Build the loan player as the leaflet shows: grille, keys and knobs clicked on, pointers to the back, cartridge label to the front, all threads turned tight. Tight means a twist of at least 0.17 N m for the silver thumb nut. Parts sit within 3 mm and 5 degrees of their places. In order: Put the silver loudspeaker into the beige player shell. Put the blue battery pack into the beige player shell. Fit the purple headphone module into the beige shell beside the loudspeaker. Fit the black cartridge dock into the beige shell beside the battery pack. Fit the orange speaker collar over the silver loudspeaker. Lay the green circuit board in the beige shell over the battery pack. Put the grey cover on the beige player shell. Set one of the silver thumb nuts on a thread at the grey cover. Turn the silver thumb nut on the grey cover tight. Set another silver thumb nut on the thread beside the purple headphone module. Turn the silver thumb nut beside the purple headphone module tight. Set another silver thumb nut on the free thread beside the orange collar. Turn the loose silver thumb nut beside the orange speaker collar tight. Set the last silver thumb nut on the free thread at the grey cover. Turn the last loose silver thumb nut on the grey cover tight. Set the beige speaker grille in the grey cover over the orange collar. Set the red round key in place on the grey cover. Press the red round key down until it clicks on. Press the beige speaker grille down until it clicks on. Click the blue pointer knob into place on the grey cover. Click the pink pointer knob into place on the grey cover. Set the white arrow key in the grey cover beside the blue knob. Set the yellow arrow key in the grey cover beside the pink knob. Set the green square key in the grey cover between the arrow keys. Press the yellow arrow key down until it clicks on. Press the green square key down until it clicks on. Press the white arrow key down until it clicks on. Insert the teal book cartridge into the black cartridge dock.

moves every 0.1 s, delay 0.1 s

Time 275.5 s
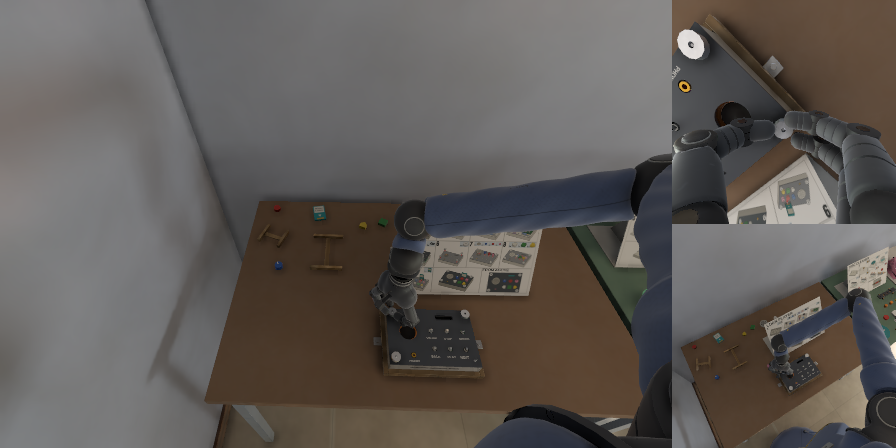C548 R537716360499600502428498570016t500477658i515510657m485521662e640591350

R500499499501449500500t500500501i500513503m500500498
R499497499501450500500t500503500i500504502m500499499
R499498498500451499500
R499499499500452499500i500497500e498493504
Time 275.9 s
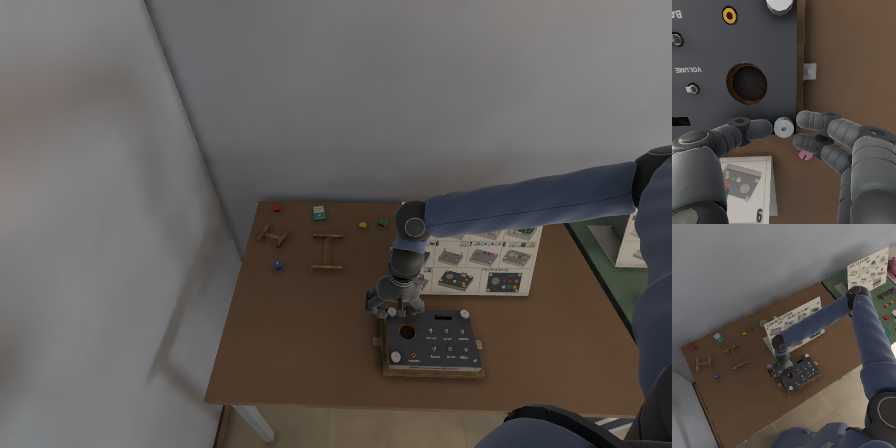C548 R537716360499600502400498504025t500475659i515524660m485522660e639588351

R499499500500451500500
R499498500500451500500i500499500
R499499498500451500500e500492503
R499498498501451500500
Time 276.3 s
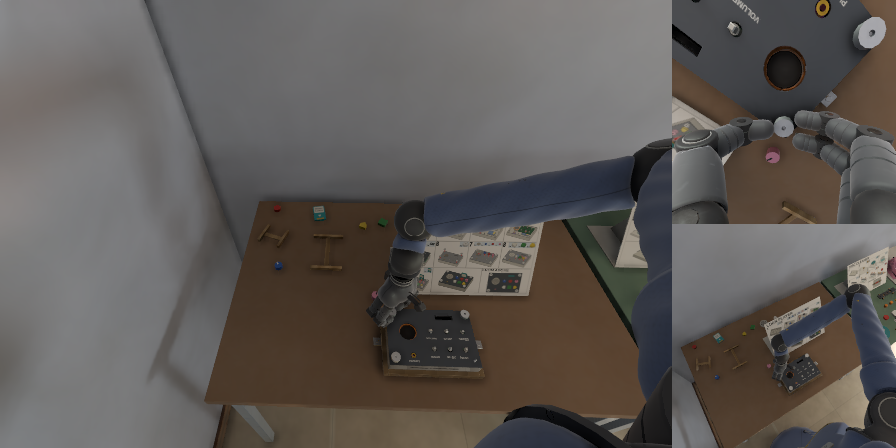C548 R538716360499600502422500437022t500477659i515521660m485522660e638586353

R499498499501452500500
R499499499500464500500
R499499499500483500500
hold
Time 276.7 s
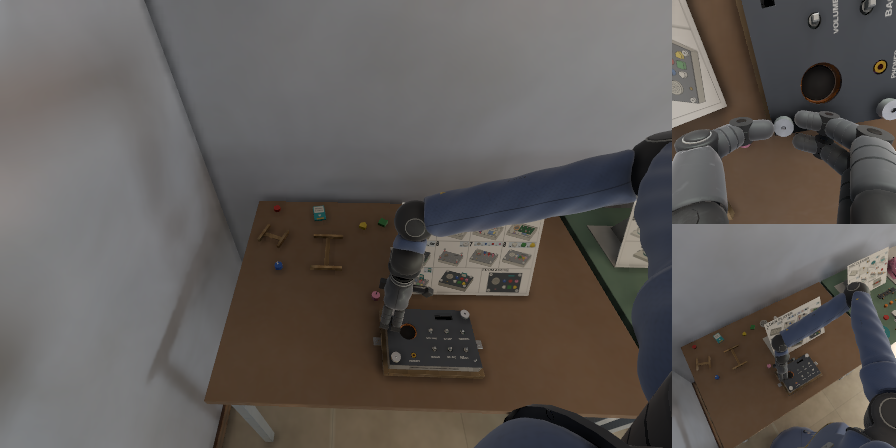C548 R538716360499600502477502403022t500477659i515522660m485522660e637583354

hold
Ri500495500m500495500
R499498499500501499500
Ri500495500m500495500
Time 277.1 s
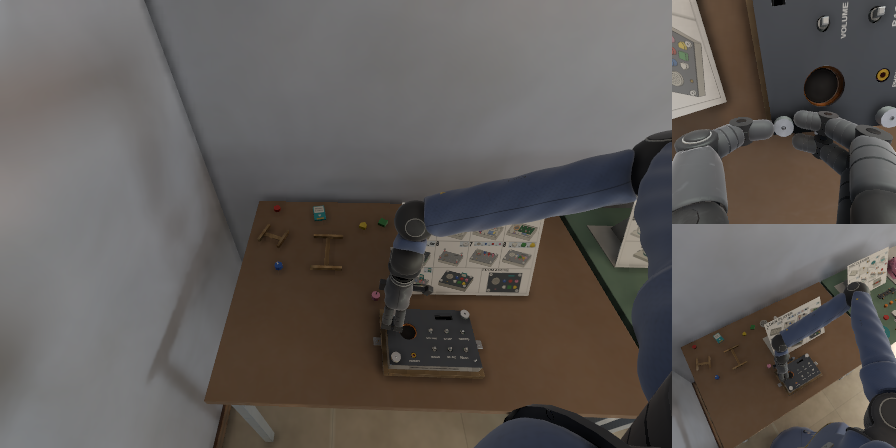C548 R537716360498600502480502402022t500477659i515521660m485521660e637583354

R499498499500503500500i500495500m500494500
R500499499500508500500i500495500m500495500
R500499499500516500500i500498500m500494500e503500498
R499499499500529500500t500502499i500499499m500499499
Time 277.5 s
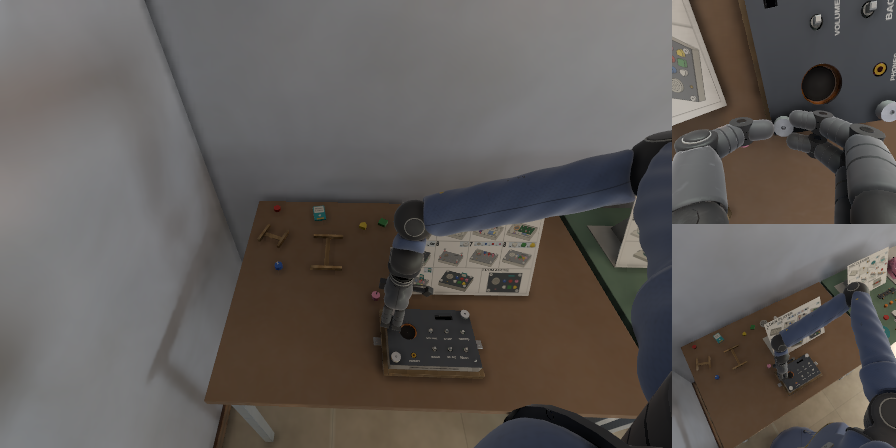C548 R538716360499600502472501404015t500477659i515515661m485514661e637583354

R499499499500541500500t500508496i500495497m500495496
R499499499500548500500t500514493i500490494m500490494e504506495
R500499499500549500500t500516491i500487493m500486492
R499499499500549500500
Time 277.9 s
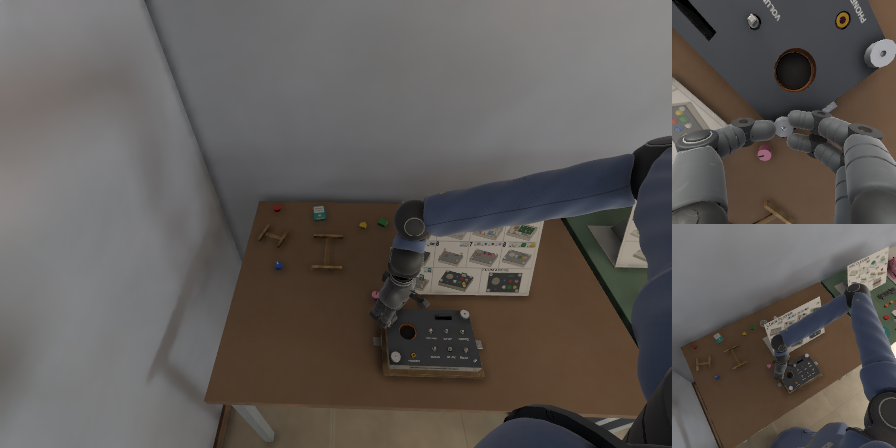C548 R538716360499600502422500437012t500479658i515513660m485515661e637585353

R499499499500549500500m500484491e505506495
R499499499500550500500
R499500499500549500500t500515492m500482490
R499500500500542500500e503505496
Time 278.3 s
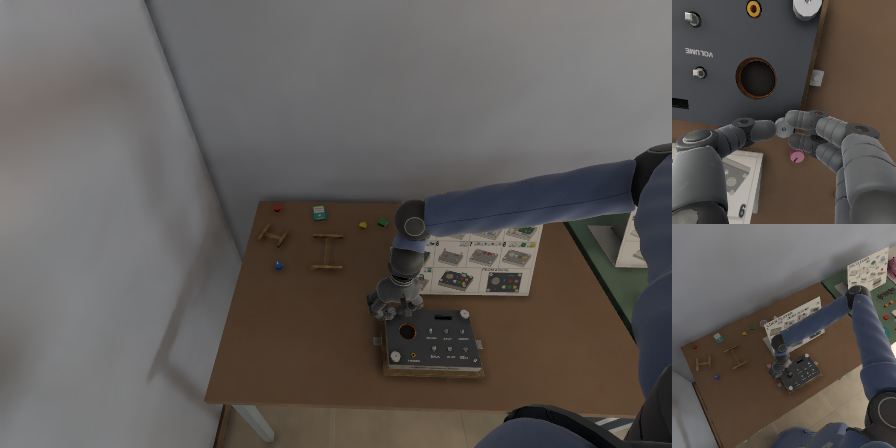C548 R538716360499600502400499494011t500480657i515511660m485517662e639588352

R500500500500533500500t500517491i500493496m500479488
R499500500500526500500
R500500501500520500500
R500500501500512500500i500496498m500477487
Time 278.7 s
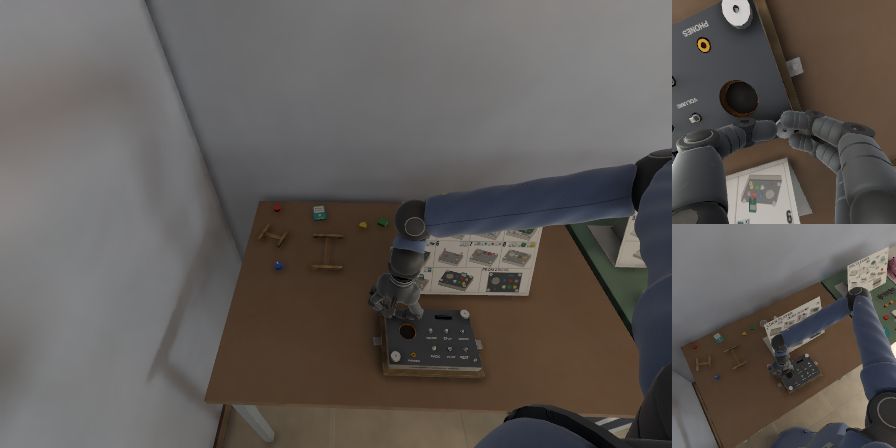C548 R537715360499600502411498546008t500481657i515505657m485517662e639589351

hold
Rt500516492m500476486
hold
R500500501500502500500i500498499m500476485
R500500501500511500500
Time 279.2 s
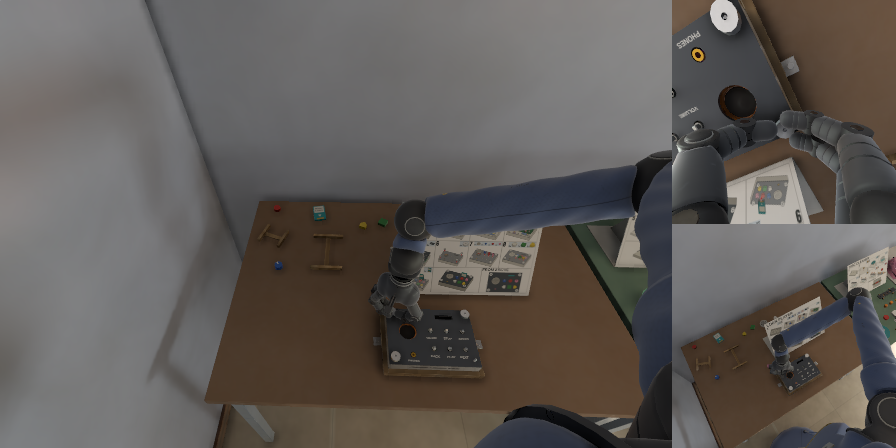C548 R538715360499600502414498552008t500481658i515505658m485518663e639590351

R500500501500520500500e502500498
R500500501500524500500
R500500501500524500500i500501500m500475484
R500500501500516500500
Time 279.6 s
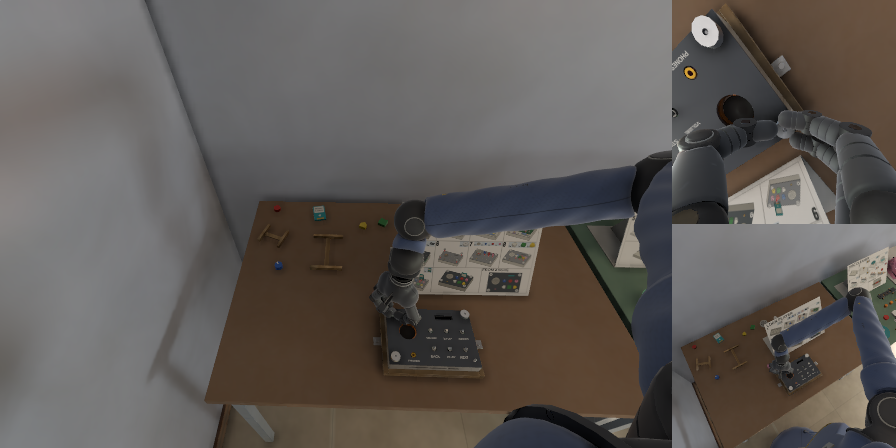C548 R537716360499600502428498570006t500481658i515502657m485518663e639590350

hold
Rt500516491i500504502m500474483
hold
Rt500512493i500503502m500481489
Rt500504498i500501501m500492497
Rt500499500i500501500m500501500
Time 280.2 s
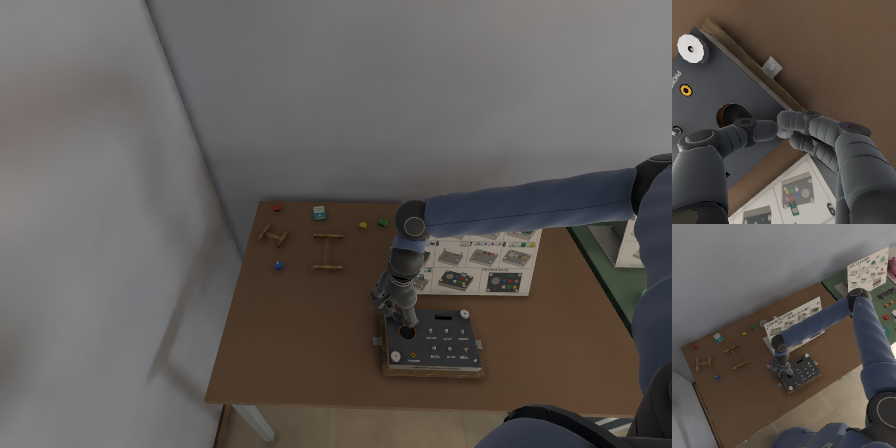C548 R537716360499600502438498579006t500481658i515502656m485518663e640591350

Rt500498500i500503500m500502500
Rt500496500i500505500m500504500
Rt500495500i500506501m500505500
Rt500492500i500520503m500508499
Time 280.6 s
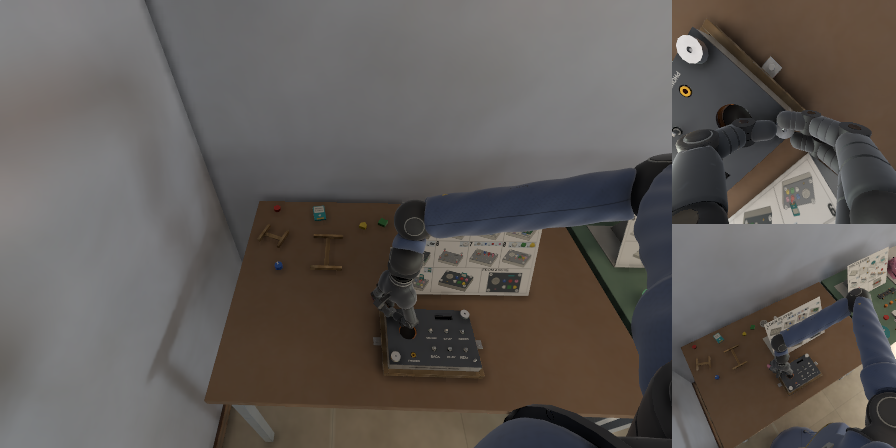C548 R537716360499600502439498579008t500480658i515501656m485519663e640591350

Rt500497500i500524504m500503498
Ri500524504
Ri500514503m500498499
Ri500501501
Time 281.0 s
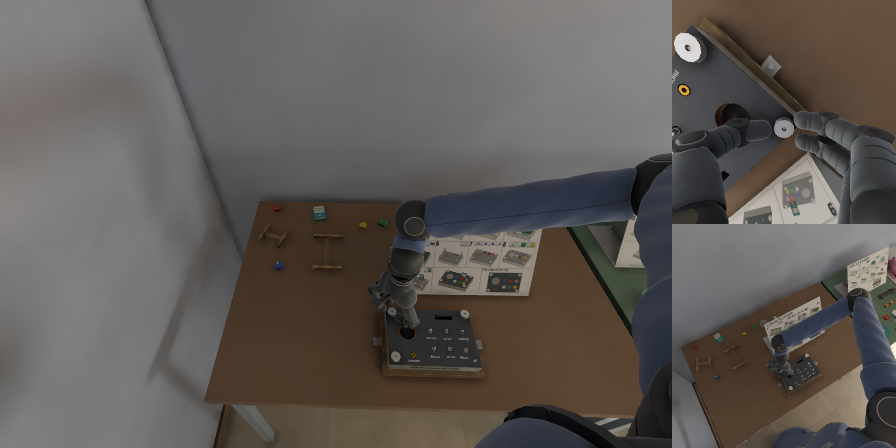C548 R537716360499600502439498579028t500474658i515524659m485525661e640591350

Ri500496500
Ri500495500
R499497499
R499495499
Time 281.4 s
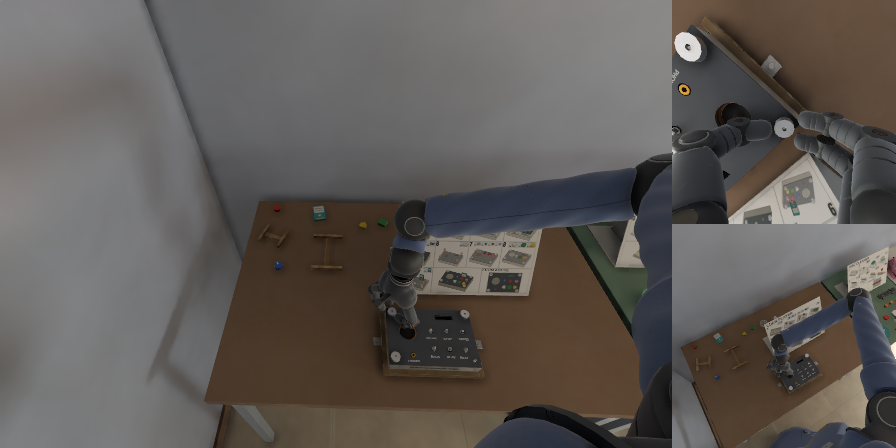C548 R537716360499600502439498579027t500474658i515525660m485524661e640591350

R500493499
R500492499t500501500
R499490498
R498487498
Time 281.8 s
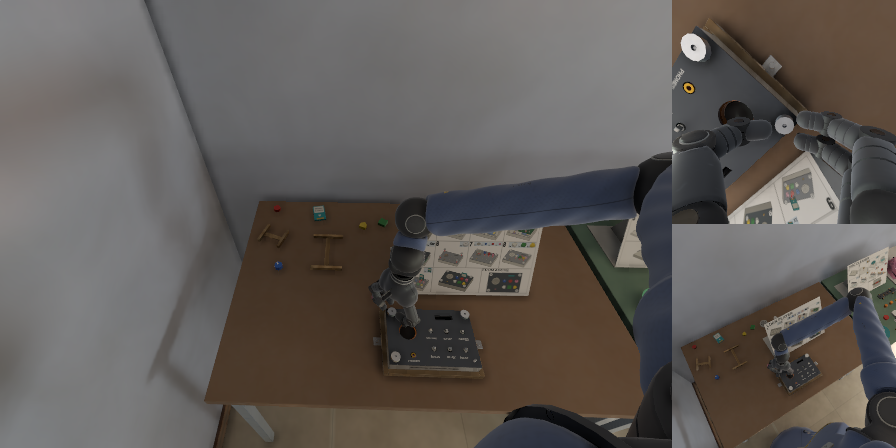C548 R538714360499600502439498579027t500474658i515524660m485524661e640590349

R498482499
R499478500
R499484499
hold
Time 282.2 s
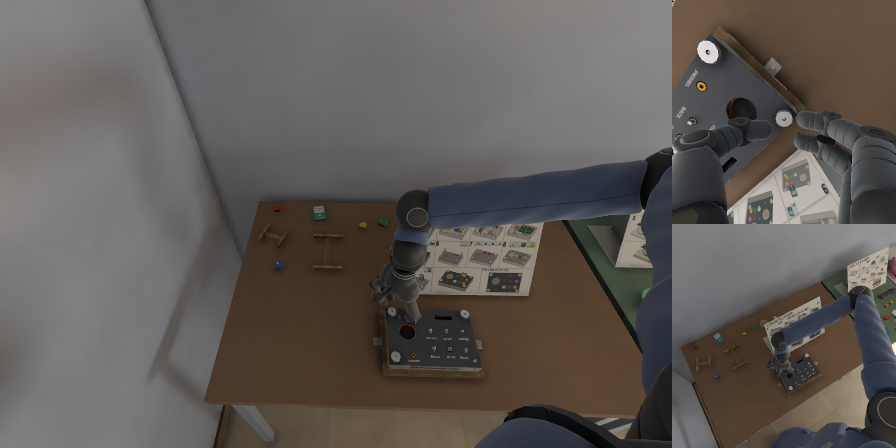C548 R538708360499600502439498579026t500475658i515524660m485524661e641587350

hold
hold
R504498500500498499500t500496500i500503500m500503499
R511498500500496500500e510493493
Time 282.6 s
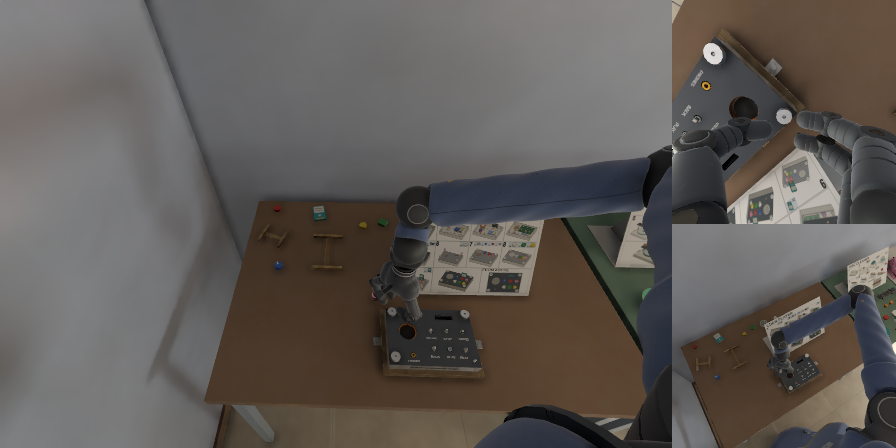C548 R538706360499600502438498579026t500475658i515524660m485524661e641587350

R521498501500492500500
R531497503500487500500
R541497504500483500500
R549498505500481500500
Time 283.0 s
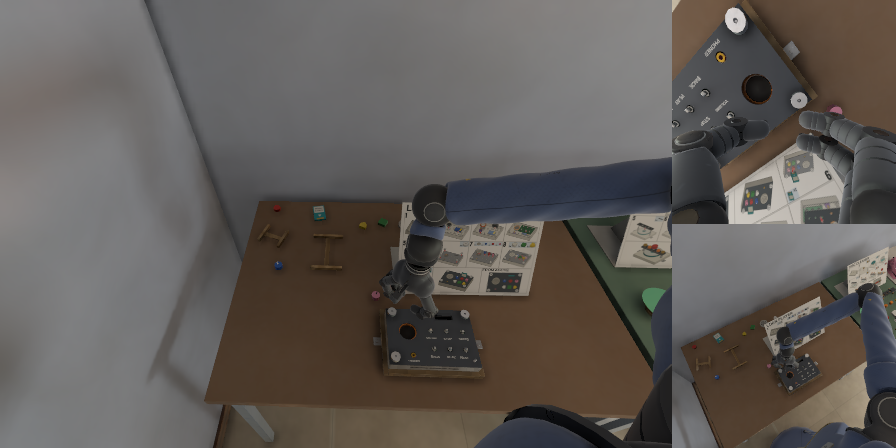C548 R548705361499600502427498569033t500471658i515527660m485526660e648583345

R552498505500480500500e538483463
R551497505500480500500e535481464
R551496505500480500500e533482463
R551497505500480500500e530484463
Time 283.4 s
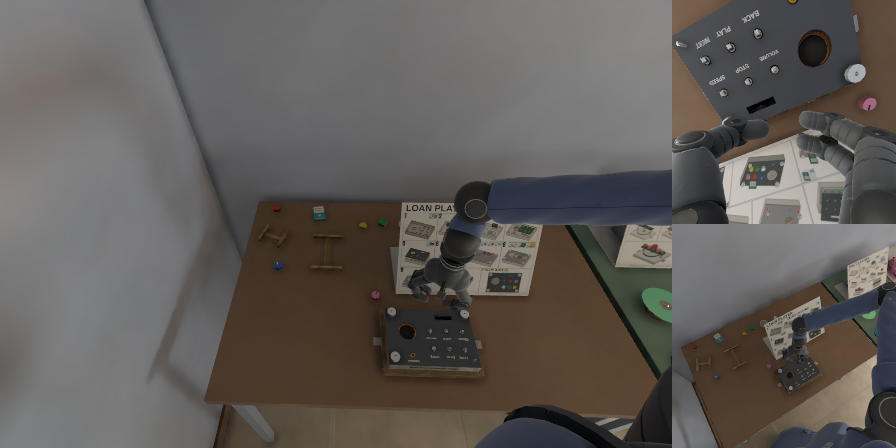C548 R570705364499600501411499545033t500471658i515527660m485527660e662576331

R552497505500479500500e527484464
R551497505500479500500
R551497506501480500500
R551497507501480500500
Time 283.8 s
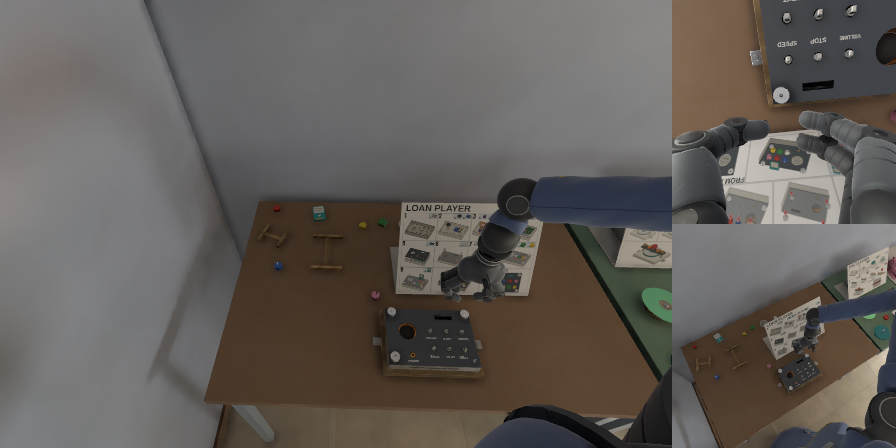C548 R592705367499600501401499516033t500471658i515527660m485527660e673570316

R551497508500480500500
R551497508500479500500
R551498509501479499500
R551498510501480499500
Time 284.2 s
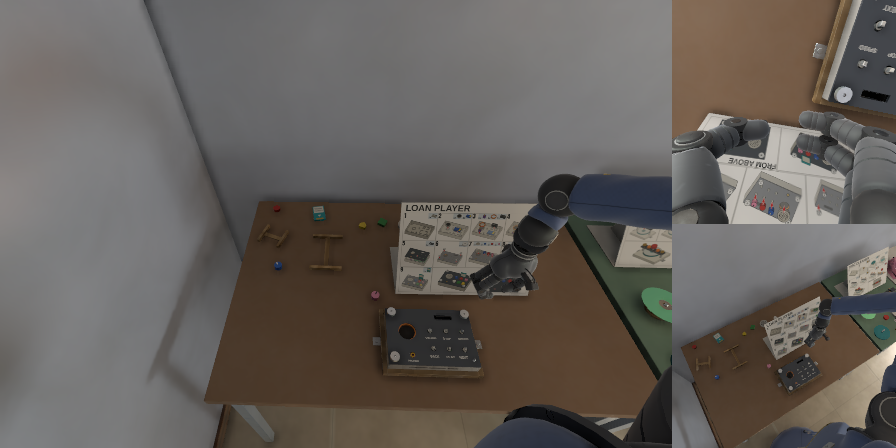C548 R614704371499600501401499485033t500471658i515527660m485527660e680565303

R550498512500480499500
R549498514500479500500
R549499516501479500500
R548500518501480499500
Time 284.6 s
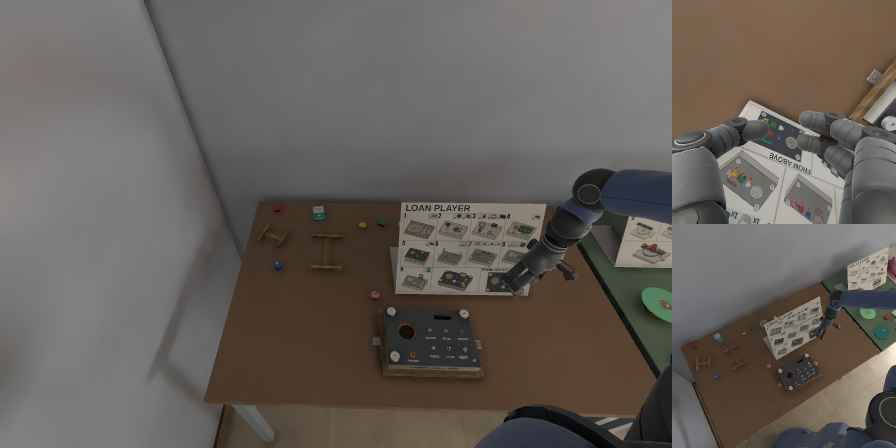C548 R636704377499600500410499456033t500471658i515527660m485527660e684562296

R546501521501480499500
R545502524501480499500e497501509
R542503529501480499500e493503517
R539503533501480499500e490506524
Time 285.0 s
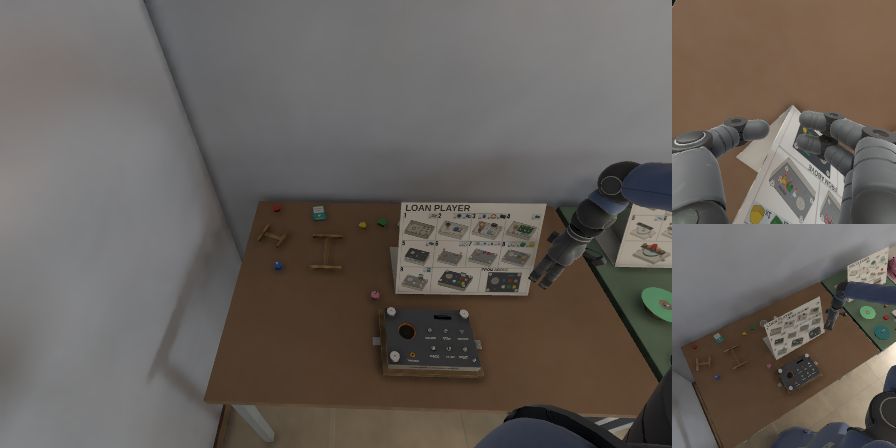C548 R656706387500600500427500432033t500471658i515527660m485527660e684562296

R534505537500486499500
R530506541501493499500
R523508544
R518509546
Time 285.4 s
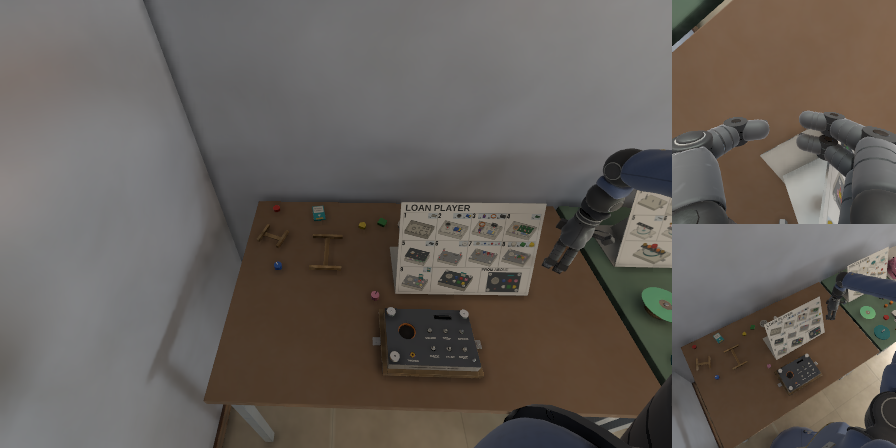C548 R670709403499600500440500420033t500471658i515527660m485527660e679565307

R512509548
R508509550
R503509550
R499509548
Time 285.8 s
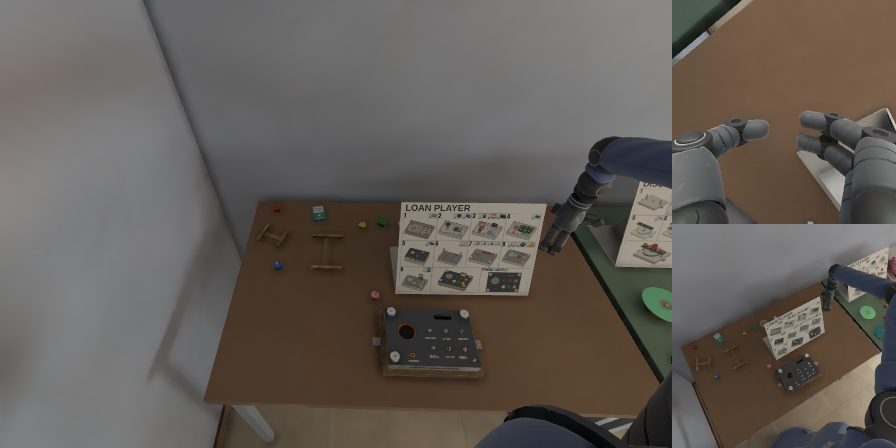C548 R675713421499600500440499420033t500471658i515527660m485527660e667572325

R497508540
R496506531
R496503520
R496501512
